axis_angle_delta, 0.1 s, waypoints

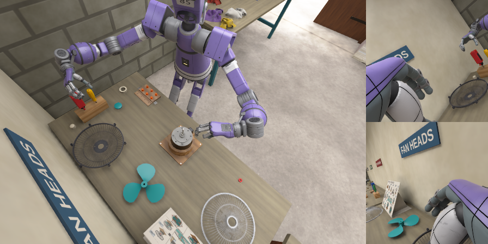R 551 -333 290, -7 80 -60, 90 31 31, 70, tips 15 5 124, 21 90 125, 4 89 125, -12 90 122. L 493 320 342, 28 -50 -82, -41 71 -58, 46, tips 15 -16 124, 24 -77 126, 6 -77 126, -10 -40 66. Base. Camera 868 358 1040, -48 -18 -86, -47 88 8

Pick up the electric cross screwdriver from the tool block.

right position: 0.7 -7.6 -1.0; rotation: 0.25 0.52 -0.81 17.8; gripper: 7.0; thumb: 0.0 0.0 0.0; index: 0.0 0.0 0.0; middle: 0.0 0.0 0.1; ring: 0.0 0.1 0.0
left position: -0.1 -0.1 0.0; rotation: -0.06 0.93 -0.36 0.5; gripper: 4.6; thumb: 0.0 0.0 0.0; index: 0.0 0.0 0.0; middle: 0.0 -0.1 0.0; ring: 0.0 0.0 -0.2
base: 0.0 0.0 0.0
